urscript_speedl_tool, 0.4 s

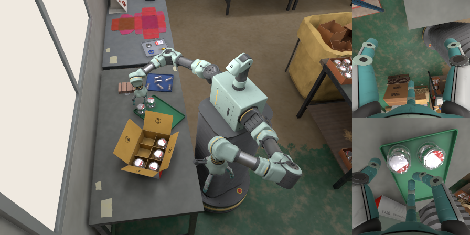R -239 1414 1267, 14 99 2, 98 -14 14, 50, tips 0 -76 146, 10 6 147, -10 6 146. L 166 1104 536, 0 100 0, -45 0 89, 142, tips 0 82 147, 71 -41 147, -71 -41 147. Base. Camera 2345, 0 78 62, 100 1 0

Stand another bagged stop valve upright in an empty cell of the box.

speedl(in_tool([0.006, -0.007, 0.084, 0.00, 0.00, 0.00]), a=5) # right
rq_move(165) # right
set_thumb([0.000, 0.000, 0.000]) # right
set_index([0.000, 0.000, 0.000]) # right
set_middle([0.000, 0.000, 0.000]) # right
speedl(in_tool([0.000, 0.000, 0.000, 0.00, 0.00, 0.00]), a=5) # left
rq_move(0) # left
set_thumb([0.000, 0.000, 0.000]) # left
set_index([0.000, 0.000, 0.000]) # left
set_middle([0.000, 0.000, 0.000]) # left
set_base([0.000, 0.000, 0.000])
